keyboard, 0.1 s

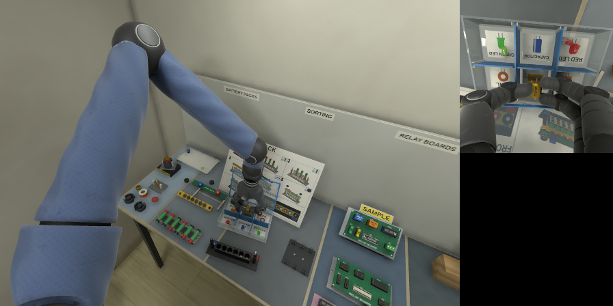R 87 803 554, -1 100 0, -94 -1 34, 11, tips 0 -18 158, 15 15 160, -15 15 159. Base. Camera 845, 1 65 76, 100 -1 0

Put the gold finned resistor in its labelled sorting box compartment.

> x3
